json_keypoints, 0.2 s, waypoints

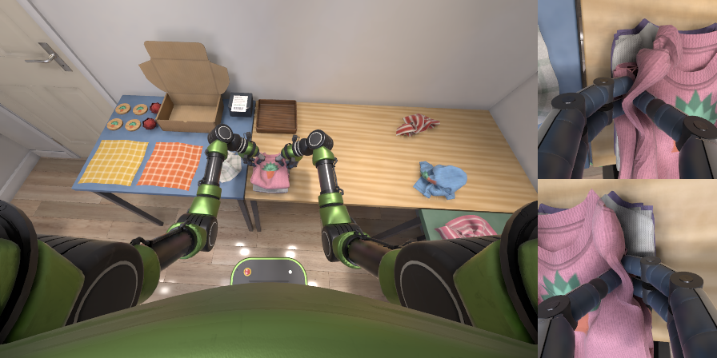R 572 -75 61, 12 17 -98, -7 -98 -18, 0, tips 0 -12 144, 12 3 146, -12 3 146. L 584 61 63, 11 -21 -97, -11 -97 20, 0, tips 0 12 145, 12 -3 146, -12 -3 146. Base. Head 0 63. Camera 97 0 853, 45 0 -89, 0 -100 0
{"right": {"points": [558.2, -95.5, 178.2, 572.8, -64.7, 62.7, 571.5, -84.3, 59.1], "thumb": [0.0, -12.2, 143.8], "index": [11.5, 2.5, 145.9], "middle": [-11.5, 3.0, 146.1]}, "left": {"points": [570.9, 85.9, 179.2, 582.9, 51.2, 64.5, 585.1, 70.7, 60.5], "thumb": [0.0, 12.1, 144.7], "index": [11.5, -3.0, 146.3], "middle": [-11.5, -2.7, 146.5]}, "base": [0.0, 0.0, 0.000], "head": [0.001, 1.099]}

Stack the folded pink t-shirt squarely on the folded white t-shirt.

{"right": {"points": [565.7, -96.2, 172.5, 575.5, -65.5, 56.4, 574.0, -85.2, 52.8], "thumb": [0.0, 14.2, 129.0], "index": [11.5, -19.3, 133.1], "middle": [-11.5, -18.6, 133.4]}, "left": {"points": [576.8, 84.9, 171.2, 584.4, 50.4, 56.1, 586.5, 69.9, 52.1], "thumb": [0.0, -18.3, 126.6], "index": [11.5, 18.9, 133.3], "middle": [-11.5, 21.2, 132.5]}, "base": [0.0, 0.1, 0.000]}
